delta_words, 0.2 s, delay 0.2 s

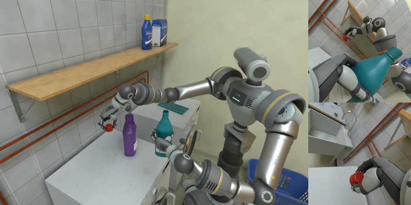R -205 516 702, 0 100 1, -96 0 -29, 28, tips 12 18 104, 19 58 105, 5 59 105, -8 36 47, -19 35 43. L 59 529 692, 14 0 99, 99 -1 -14, 78, tips 11 10 103, 17 -82 106, 3 -79 106, -11 -79 103, -24 -78 91. Camera 910, 1 47 88, 100 -3 0

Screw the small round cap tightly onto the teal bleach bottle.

R right 1 up 14 tipaway 0 close 15t501509498i500496499m500496499r500500500l500500501 L up 14 tipaway 0 close 15t503453499i500520501m501510499r501507500l500501501
